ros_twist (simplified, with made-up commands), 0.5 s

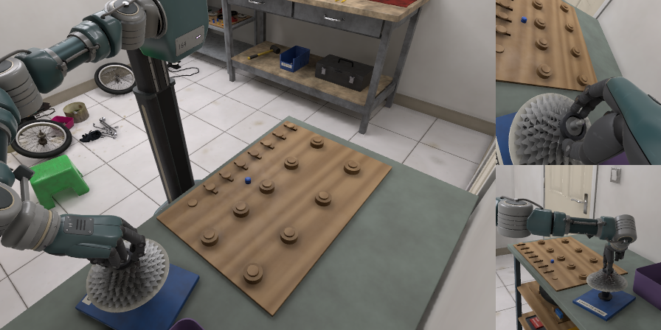R 427 -588 148, 3 7 -100, 64 76 8, 38, tips 15 21 124, 24 73 125, 6 74 125, -9 40 60, -21 40 55. Base. Camera 815 -720 653, -42 61 -67, 84 55 -4

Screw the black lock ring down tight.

twist: {linear: {x: 0.001, y: 0.000, z: 0.004}, angular: {x: 0.00, y: 0.00, z: 0.00}}
gripper: {position: 0.021}
thumb: {thumb_x: 0.002, thumb_y: 0.000, thumb_z: -0.001}
index: {index_x: 0.000, index_y: 0.000, index_z: 0.000}
middle: {middle_x: 0.000, middle_y: 0.000, middle_z: 0.000}
ring: {ring_x: -0.001, ring_y: 0.003, ring_z: -0.004}
little: {little_x: 0.000, little_y: 0.000, little_z: 0.000}
cmd_vel: {linear: {x: 0.000, y: 0.000}, angular: {z: 0.000}}
